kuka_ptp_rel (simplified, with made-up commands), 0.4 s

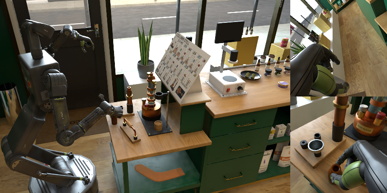R joints -13 26 5 122 45 -65 21, 387 -212 71, 2 50 -86, 100 -4 0, 9, tips 15 29 124, 16 61 125, 7 44 70, -10 40 62, -21 39 56. L joints 52 59 -15 120 64 -94 27, 470 305 383, 18 -3 -98, -97 17 -18, 31, tips 15 -15 124, 15 -78 125, 6 -43 74, -10 -40 66, -21 -39 59. Torso joints 402. Base. Camera -275 -1538 1074, 50 71 -50, 82 -58 -1

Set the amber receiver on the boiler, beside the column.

R: PTP_REL {A1 1.15, A2 0.42, A3 0.35, A4 0.90, A5 -0.13, A6 -1.70, A7 1.60}
R: GRIP(0.0)
R: SET_middle({middle_x 0.1, middle_y 0.2, middle_z -4.0})
R: SET_ring({ring_x 0.1, ring_y 1.0, ring_z -3.5})
R: SET_little({little_x -0.3, little_y 0.6, little_z -3.4})
